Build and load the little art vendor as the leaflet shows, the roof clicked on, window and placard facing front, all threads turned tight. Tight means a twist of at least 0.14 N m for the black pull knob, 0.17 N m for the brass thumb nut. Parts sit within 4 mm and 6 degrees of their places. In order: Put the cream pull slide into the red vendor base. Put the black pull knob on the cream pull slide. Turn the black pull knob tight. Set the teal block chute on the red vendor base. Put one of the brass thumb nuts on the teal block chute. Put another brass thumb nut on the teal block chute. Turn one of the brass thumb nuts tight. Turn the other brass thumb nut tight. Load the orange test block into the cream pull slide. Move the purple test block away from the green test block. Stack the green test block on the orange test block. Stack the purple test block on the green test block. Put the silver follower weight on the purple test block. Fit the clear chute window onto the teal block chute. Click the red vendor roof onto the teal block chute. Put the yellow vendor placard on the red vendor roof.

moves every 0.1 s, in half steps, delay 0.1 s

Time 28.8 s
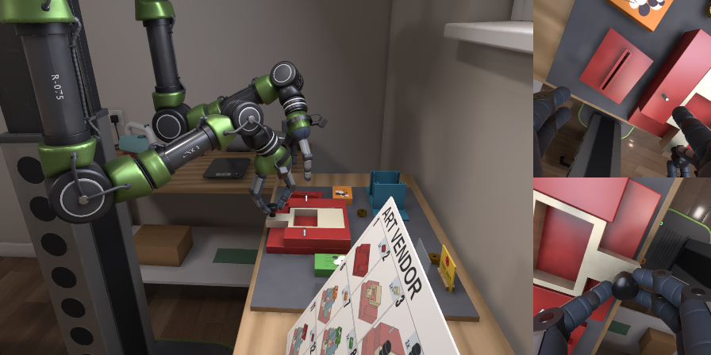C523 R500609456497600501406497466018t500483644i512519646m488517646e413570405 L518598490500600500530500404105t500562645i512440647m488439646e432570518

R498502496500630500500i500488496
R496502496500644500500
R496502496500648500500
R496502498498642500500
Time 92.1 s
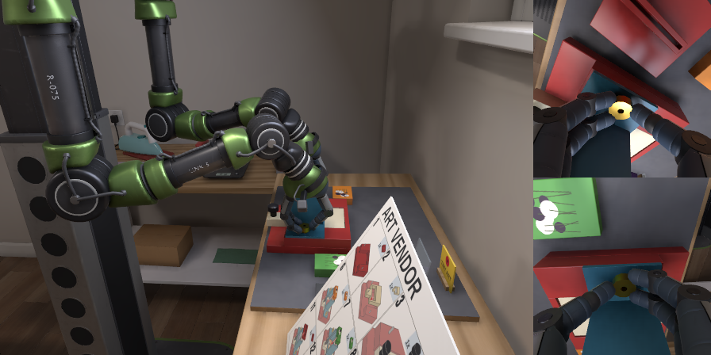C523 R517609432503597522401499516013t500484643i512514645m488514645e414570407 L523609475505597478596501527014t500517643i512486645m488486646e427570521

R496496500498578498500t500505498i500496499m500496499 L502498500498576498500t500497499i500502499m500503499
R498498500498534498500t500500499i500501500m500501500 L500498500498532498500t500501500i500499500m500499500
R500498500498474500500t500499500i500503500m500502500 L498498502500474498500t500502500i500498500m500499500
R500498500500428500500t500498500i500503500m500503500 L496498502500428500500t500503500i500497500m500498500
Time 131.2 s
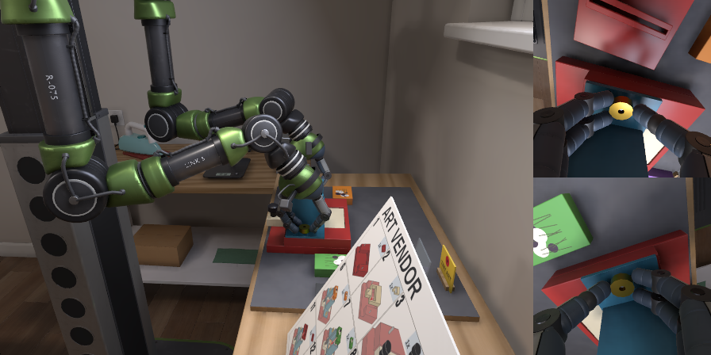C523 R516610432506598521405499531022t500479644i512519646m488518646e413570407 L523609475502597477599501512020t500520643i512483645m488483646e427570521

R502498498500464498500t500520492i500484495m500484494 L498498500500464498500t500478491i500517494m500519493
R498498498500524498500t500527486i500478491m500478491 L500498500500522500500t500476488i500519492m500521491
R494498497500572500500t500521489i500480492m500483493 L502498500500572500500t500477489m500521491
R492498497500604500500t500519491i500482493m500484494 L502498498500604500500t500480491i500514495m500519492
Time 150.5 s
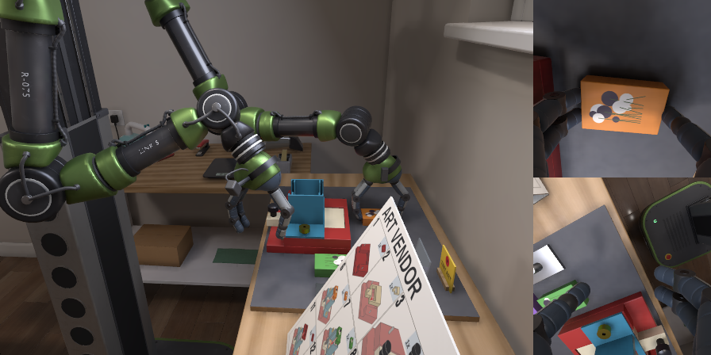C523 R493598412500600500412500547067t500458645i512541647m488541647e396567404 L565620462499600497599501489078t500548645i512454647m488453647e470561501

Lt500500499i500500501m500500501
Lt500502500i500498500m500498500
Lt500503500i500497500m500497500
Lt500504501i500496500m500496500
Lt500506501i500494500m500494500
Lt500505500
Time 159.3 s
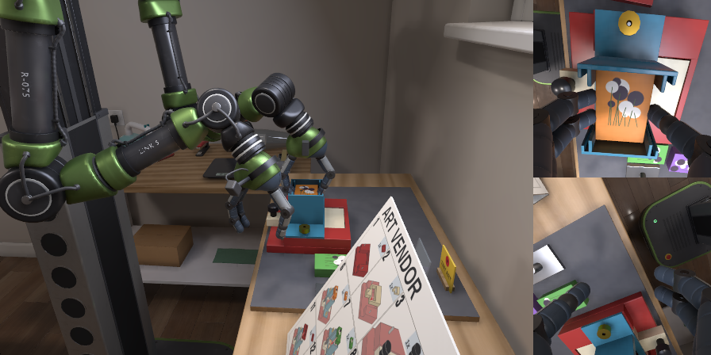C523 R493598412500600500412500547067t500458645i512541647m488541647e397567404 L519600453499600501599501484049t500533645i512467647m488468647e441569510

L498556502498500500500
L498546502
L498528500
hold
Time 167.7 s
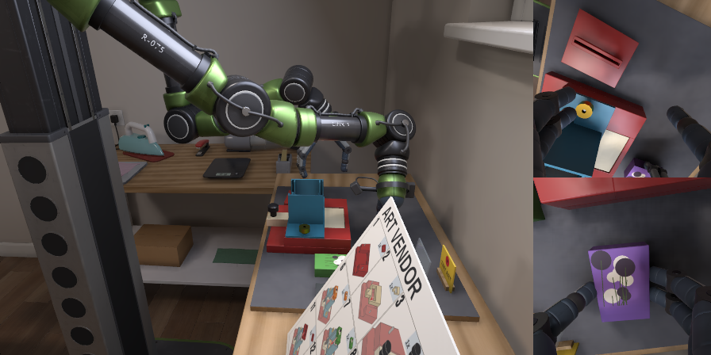C523 R562620432499600501519499598049t500467645i512533646m488533646e485540427 L534598485500600500599500516094t500556645i512445647m488445647e442570514

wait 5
R496498498
hold
hold
hold
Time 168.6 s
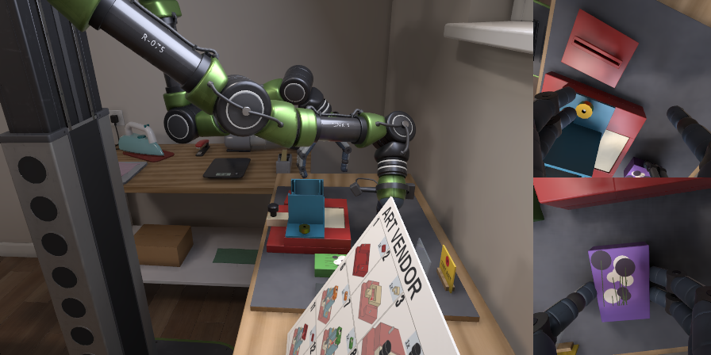C523 R562620432499600501519499598049t500467645i512533646m488533646e485540427 L534598485500600500599500516094t500556645i512445647m488445647e442570514

R498498500t500510499i500491499m500491499
Rt500503500i500497500m500497500
Rt500499500i500501500m500501500
Rt500498500i500502500m500502500
Rt500497500i500503500m500503500
Rt500496500i500504500m500504500
Rt500494500i500506500m500506500
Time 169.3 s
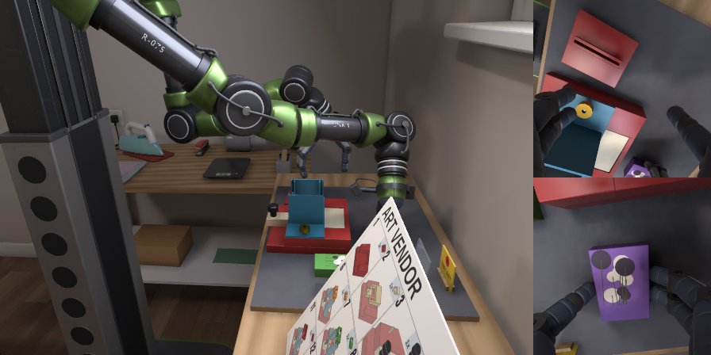C523 R562620432499600501519499598055t500464645i512536647m488536647e485540427 L534598485500600500599500516094t500556645i512445647m488445647e442570514

hold
hold
Rt500498500
hold
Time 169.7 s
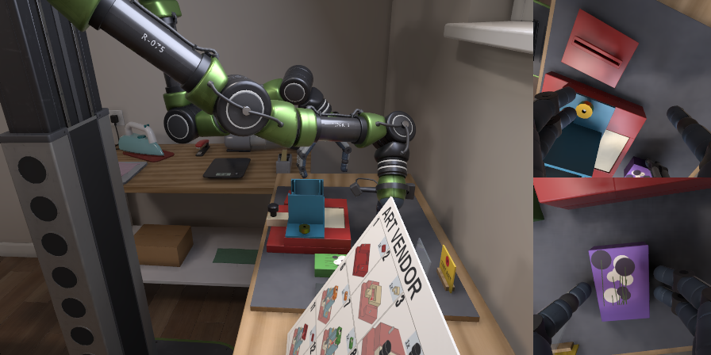C523 R562620432499600501519499598066t500458645i512541647m488541647e485540427 L534598485500600500599500516094t500556645i512445647m488445647e442570514

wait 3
R498496498
R496482498
R496464498t500504500i500496500m500496500 L498496500
R489434487500496500500t500512500i500488500m500488500 L498484498
R479412470500490500500t500512500i500488500m500488500 L497468494
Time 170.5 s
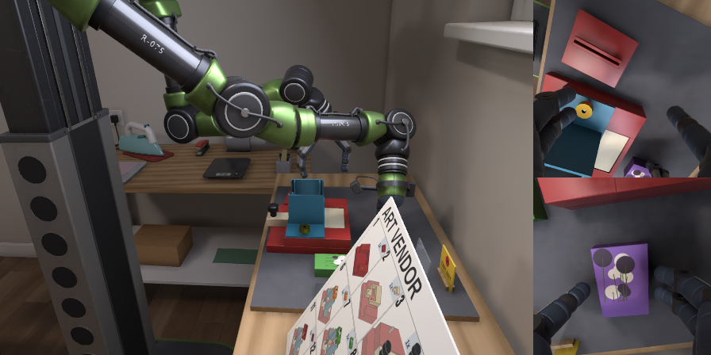C523 R562617432499600501519499598063t500460645i512539647m488539647e483543426 L534598485499600500599501516094t500556645i512445647m488445647e442570514

R457408440500478500500t500512500i500488500m500488500 L497446470500504500500
R440414410500470500500t500512500i500488500m500488500 L493436441500506500500
R427422391500464500500t500503499i500497499m500497499 L493446403500512500500
R422424385500460500500t500508498i500493498m500493498 L489468375500514500500
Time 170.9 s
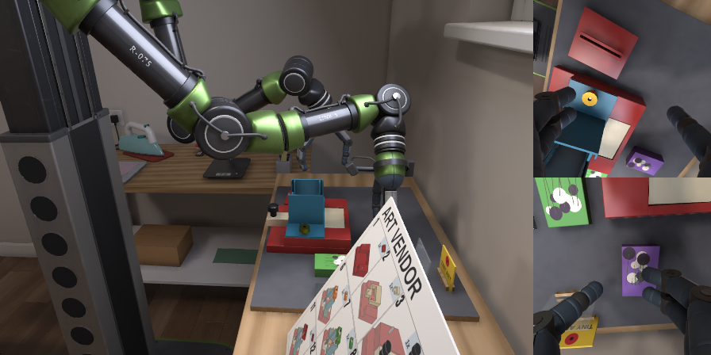C523 R555601422500600501506499600033t500475645i512525647m488525647e470554419 L534589479500600500599500514094t500556645i512445647m488445647e447569510

R422424383500460502500t500501500i500499500m500499500 L489488356500516500500
R422424385498460502500t500506499i500494499m500495499 L489496352500516500500
R424424385498460500500t500500501i500499501m500499501 L489498352500518500500
R424426387498460500500t500502500i500498500m500498500 L491498353498518500500
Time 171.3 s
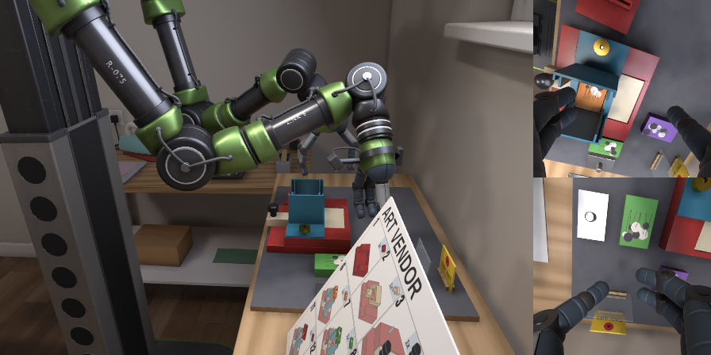C523 R544590404499600501485499599027t500478644i512522646m488522646e460561413 L533587458500600501600500506094t500556645i512445647m488445647e452567503

R424426387498460500500t500508498i500494499m500493499 L489500352498518500500
R424426389498460500500t500501500i500499500m500499500 L489504354498516500500
R424424389498460500500t500506499i500494499m500495499 L490518365498516500500
R426424389498460500500t500496502i500502501m500502501 L491534381498514500500
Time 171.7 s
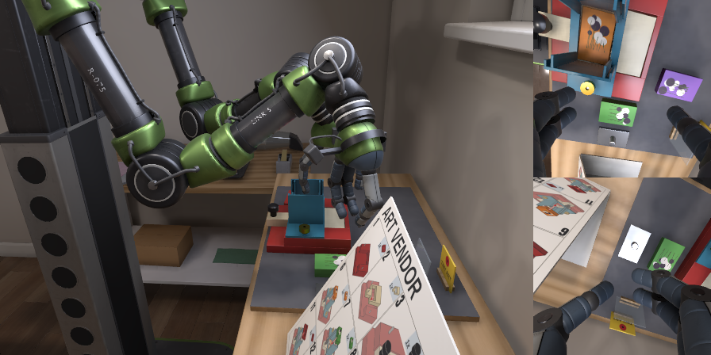C523 R529576382500600501459499591018t500483644i512518646m488518646e448565404 L531587429500600501600500494094t500556645i512445647m488445647e459561488

R427428393498462500500m500502501 L492558411498512500500
R432434402498464500500 L495578441
R446448425498472500500 L496592474498504500500
R462462448498480502500t500499500 L499596492
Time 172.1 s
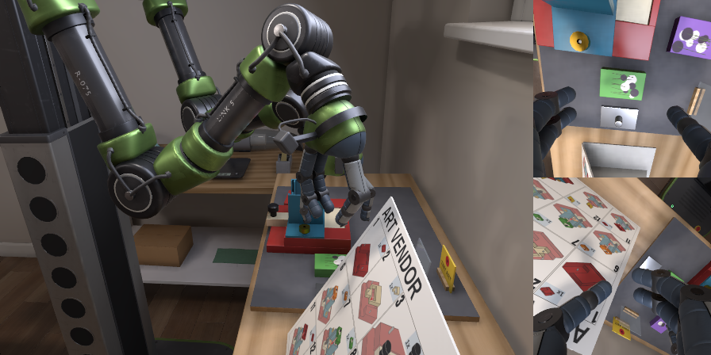C523 R519565365500600501442500581022t500480645i512519646m488519646e446566400 L530596414499600501599501488094t500556645i512445647m488445647e461559482

R480478474500490502500 L498582502
L500560504
R496496500500498500500 L498532504
L498514502
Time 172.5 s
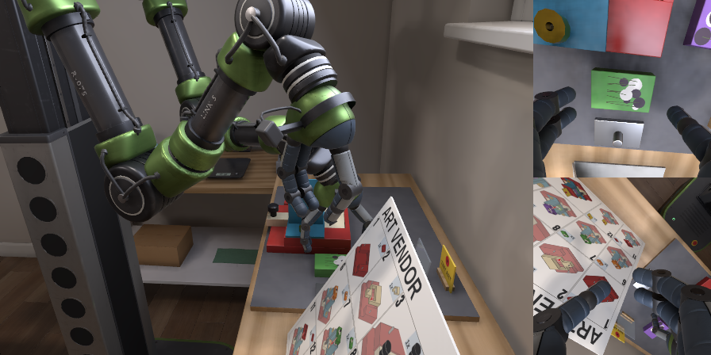C523 R514560358499600500435499576023t500479645i512519646m488519646e447565396 L530610413499600500599501487094t500556645i512445647m488445647e460559483

hold
hold
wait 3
R499498506 L500498504
L499498506
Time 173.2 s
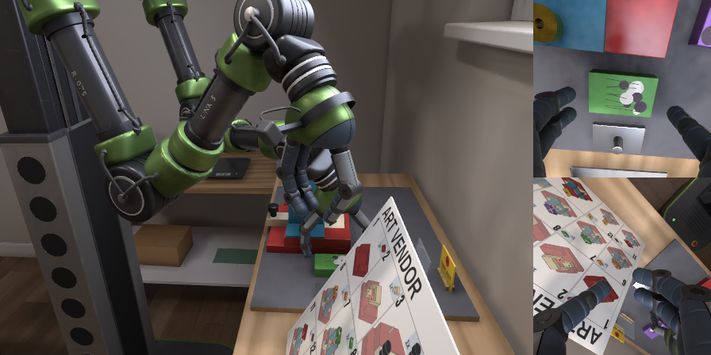C523 R514560358500600500434500576023t500479645i512519646m488519646e446565396 L530612413499600500599501487094t500556645i512445647m488445647e460559483

R499498506
hold
hold
hold
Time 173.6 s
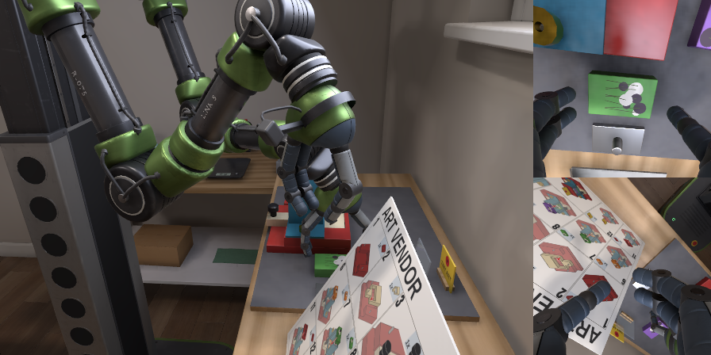C523 R514560359500600500434500576023t500479645i512519646m488519646e447565396 L530612413499600500599501487094t500556645i512445647m488445647e460560484

L498514502
L496528502
L496540502
L496540504
L498528504
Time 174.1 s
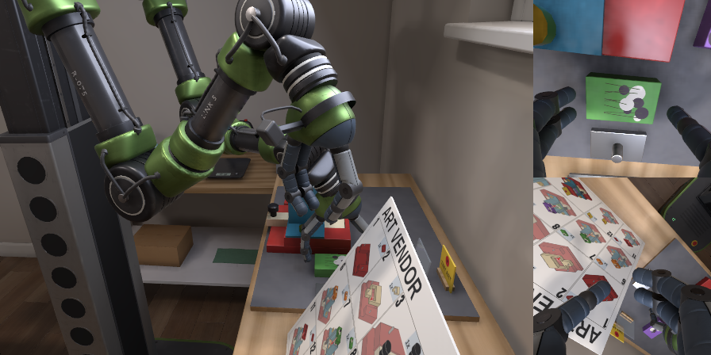C523 R514560359500600500434500576023t500479645i512519646m488519646e447565396 L530616413499600500599501487094t500556645i512445647m488445647e459560484

L498514504
hold
Lt500495500i500504500m500503500
Li500510500m500510500
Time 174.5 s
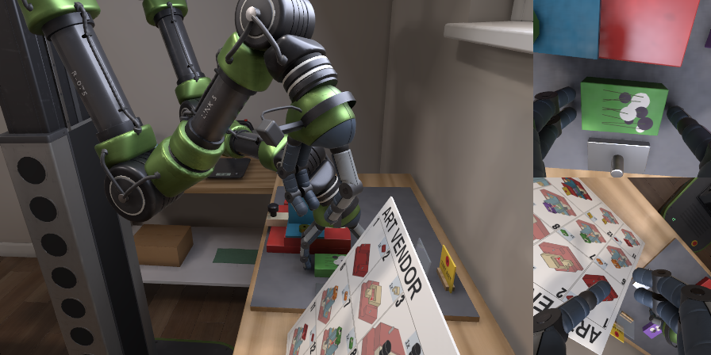C523 R514560359500600500434500576023t500479645i512519646m488519646e447565396 L530620413499600500599501487094t500556645i512445647m488445647e459560484

Lt500495500i500504500
Lt500495500i500504500m500504500
Lt500498500
Lt500493500i500505500m500503500
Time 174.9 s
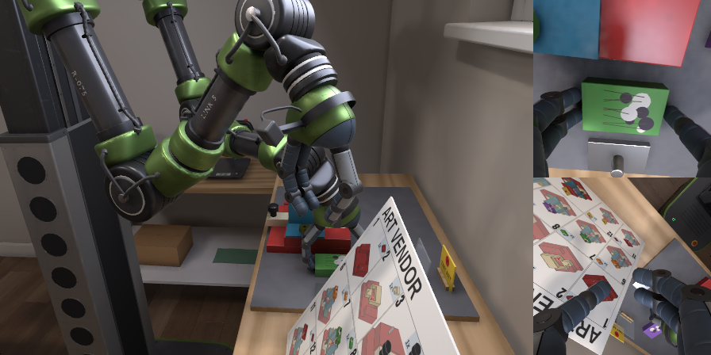C523 R514560359500600500434500576023t500479645i512519646m488519646e447565396 L530620413499600500599501487081t500550645i512452647m488452647e459560484

Lt500487500i500511500m500509500
Lt500481499i500515499m500514499
Lm500514499
Li500515499m500515499
Lt500485499i500513499m500513499
Lt500487499i500511499m500511499
Lt500488500i500510500m500509500
Lt500490500i500509500m500508500
L498496502t500491500i500508500
L498484502
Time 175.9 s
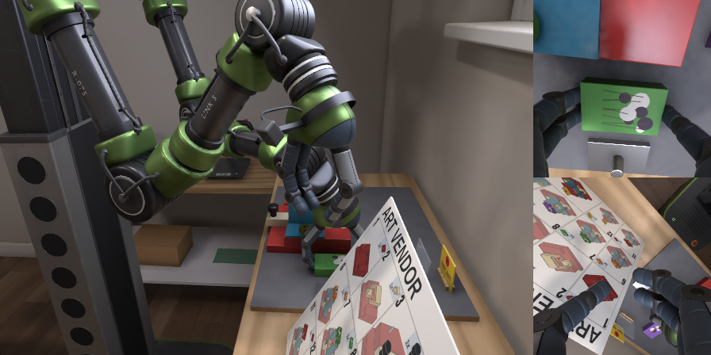C523 R514560359500600500434500576023t500479645i512519646m488519646e447565396 L530620413499600500599501487077t500547645i512453647m488453647e459560484

L500466504t500489500i500509500m500509500
L505438510500492500500i500510500
L514418521500480500500
L532414545500458500500
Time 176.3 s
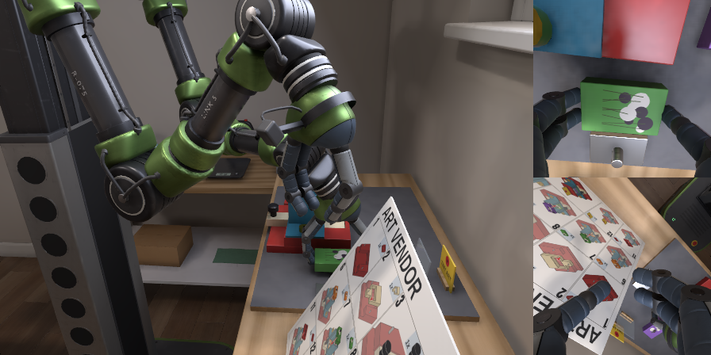C523 R514560359500600500434500576023t500479645i512519646m488519646e447565396 L530614414499600500599501490077t500548646i512453647m488453647e460560484

L550426573500436500500
L566454594500416500500
L575476605500404500500
L579492609502398500500
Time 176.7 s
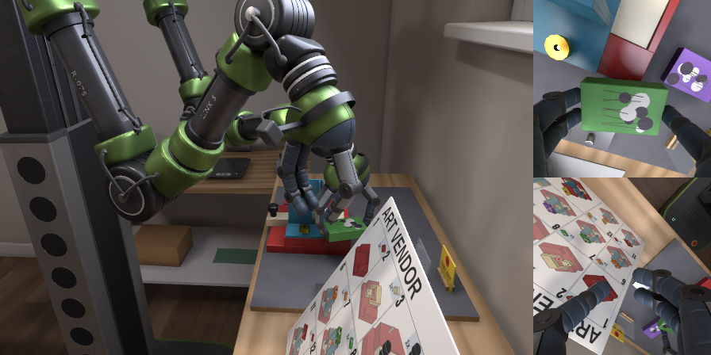C523 R514560359500600500434500576023t500479645i512519646m488519646e447565396 L539602426499600499596501528077t500548646i512453647m488453647e465558484

L578496611502396500500
L578498611502398500500
L578500611502398498500
L575510607502402500500
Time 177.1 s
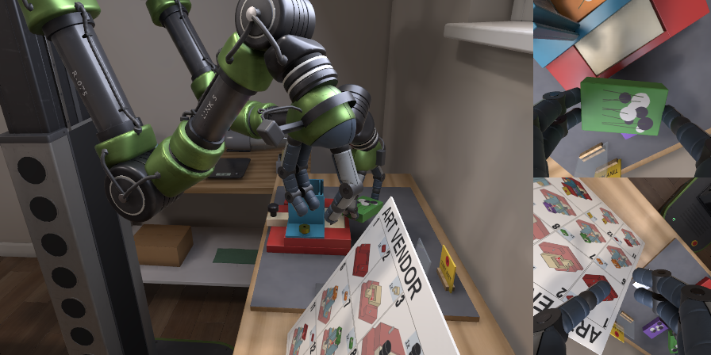C523 R514560359500600500434500576023t500479645i512519646m488519646e447565396 L552602443499600499568501574077t500548646i512453647m488453647e473554485

L568524598502410500500
L550548573502436500500
L528568547500460498500
L510570521500482498500
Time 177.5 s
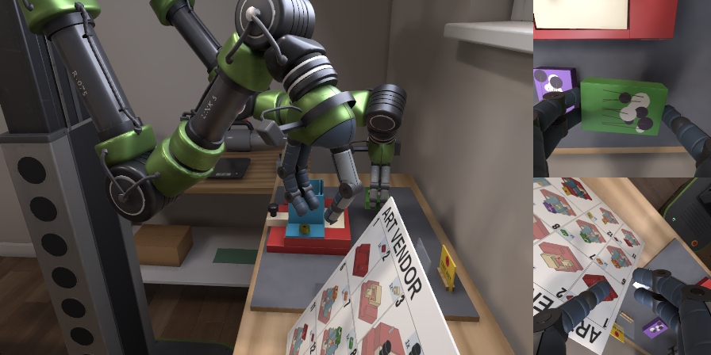C523 R514560359500600500434500576023t500479645i512519646m488519646e446565396 L564606459499600500520500598077t500548646i512453647m488453647e486547486

L501554508
L498530502
L498512502
hold
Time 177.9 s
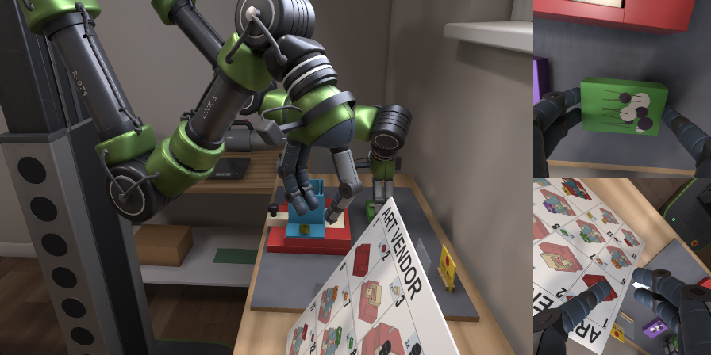C523 R514560359500600500434500576023t500479645i512519646m488519646e446565396 L566617462500600500512500599077t500548646i512453647m488453647e489545486

hold
hold
L498504502500500502500
L498510502
L498514502
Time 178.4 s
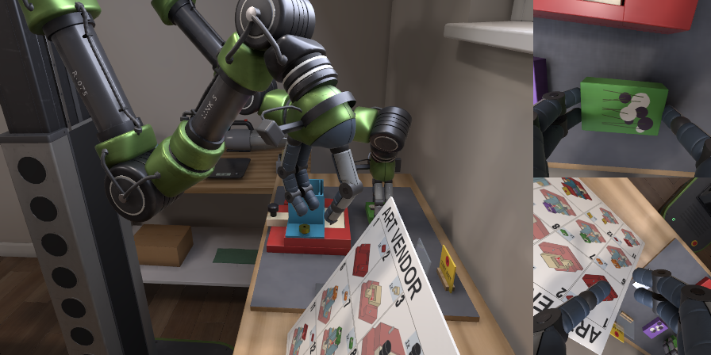C523 R514560359500600500434500576023t500479645i512519646m488519646e446565396 L566617462500600500512500599077t500548646i512453647m488453647e490544486

L498514502500502502500
L498510502
hold
hold
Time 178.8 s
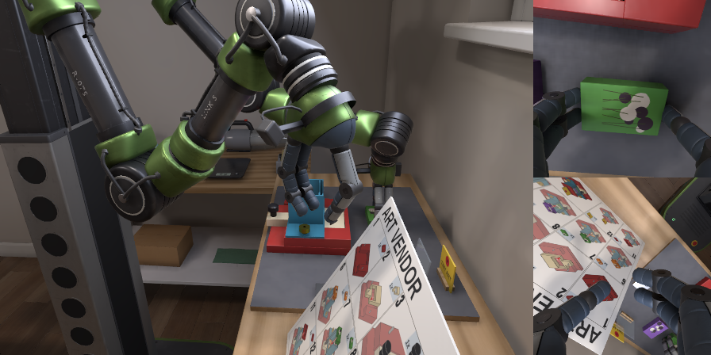C523 R514560359500600500434500576023t500479645i512519646m488519646e446565396 L566620462498600500513500599077t500548646i512453647m488453647e491543485

hold
Lt500494500i500505500m500505500
Lt500499500i500500501m500501500
Lt500502500i500498500m500498500
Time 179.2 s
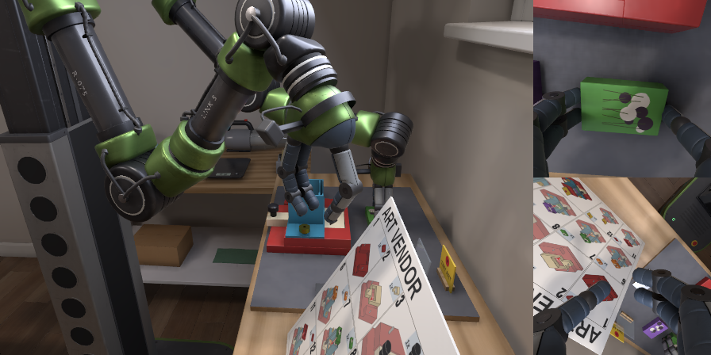C523 R514560359500600500434500576023t500479645i512519646m488519646e446565396 L566620462498600500513500599079t500548645i512453647m488453647e491543485

Lt500503500i500497500m500497500
Lt500504500i500496500m500496500
Lt500506500i500494500m500494500
hold
hold
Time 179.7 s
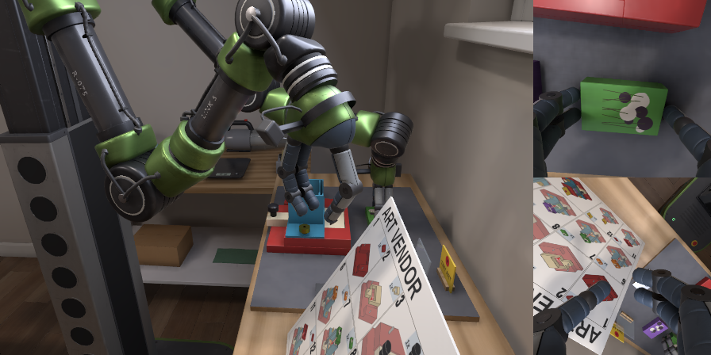C523 R514560359500600500434500576023t500479645i512519646m488519646e446565396 L566620462498600500513500599089t500554646i512447647m488448647e491543485

hold
Lm500499500
L498490504
L498474504
L498462502500514500500t500492500i500507500m500508500
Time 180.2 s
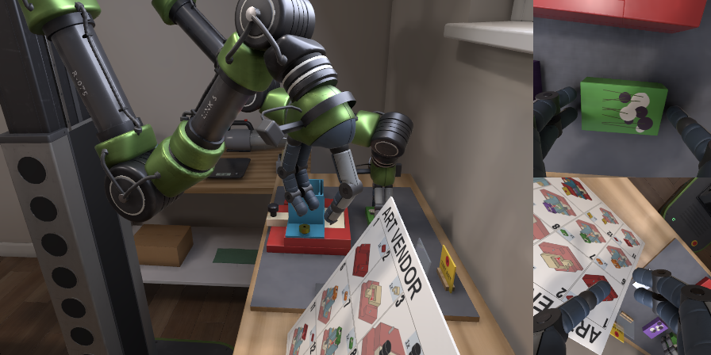C523 R514560359500600500434500576023t500479645i512519646m488519646e446565396 L566619462499600500513500599093t500556646i512446647m488445647e490544486

L498460502500540500500t500488500i500511500m500511500
L496468502500570500500t500488500i500511500m500511500
L496476502500592500500t500498500i500501500m500501500
L496484502500602498500t500492500i500506500m500506500
